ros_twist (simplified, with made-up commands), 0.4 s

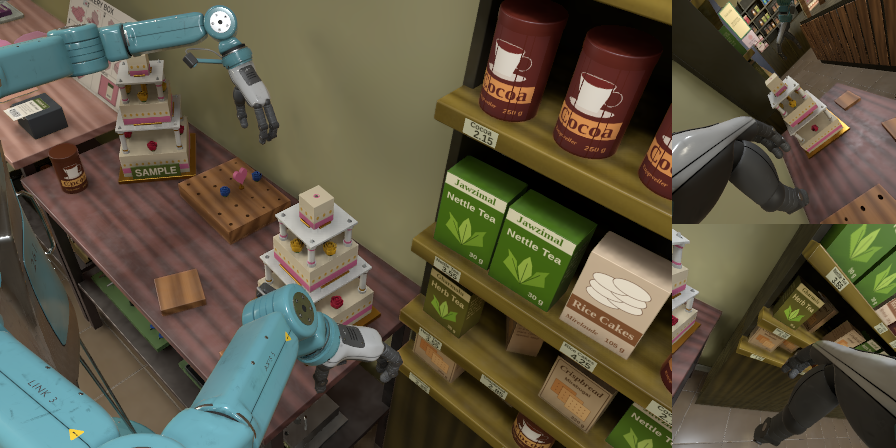R 501 -330 269, 0 0 -100, 98 -17 0, 80, tips 15 -1 125, 21 94 126, 4 94 125. L 587 276 305, 0 -1 -100, -31 95 -1, 57, tips 15 -11 124, 24 -82 125, 7 -83 125. Base. Camera 247 -720 1007, 35 64 -68, 89 -46 3

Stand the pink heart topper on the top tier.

right_twist: {linear: {x: 0.000, y: 0.000, z: 0.000}, angular: {x: 0.00, y: 0.00, z: 0.00}}
right_gripper: {position: 0.080}
right_thumb: {thumb_x: 0.000, thumb_y: 0.000, thumb_z: 0.000}
right_index: {index_x: 0.000, index_y: 0.000, index_z: 0.000}
right_middle: {middle_x: 0.000, middle_y: 0.000, middle_z: 0.000}
left_twist: {linear: {x: -0.008, y: 0.217, z: -0.062}, angular: {x: 0.00, y: 0.01, z: 0.07}}
left_gripper: {position: 0.057}
left_thumb: {thumb_x: 0.000, thumb_y: 0.000, thumb_z: 0.000}
left_index: {index_x: 0.000, index_y: 0.000, index_z: 0.000}
left_middle: {middle_x: 0.000, middle_y: 0.000, middle_z: 0.000}
cmd_vel: {linear: {x: 0.000, y: 0.000}, angular: {z: 0.000}}
